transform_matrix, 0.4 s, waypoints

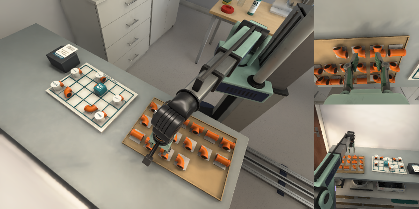R 348 624 100, 0 -1 -100, 97 -25 1, 46. Base. Camera 361 837 711, 6 -56 -83, -96 -25 10
matrix: 0.247 0.969 0.004 0.348 0.969 -0.247 -0.007 0.624 -0.005 0.006 -1.000 0.100; gripper: 0.046
base: 0.000 0.000 0.000

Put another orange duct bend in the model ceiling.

matrix: 0.238 0.971 -0.002 0.317 0.971 -0.238 0.002 0.636 0.001 -0.003 -1.000 0.075
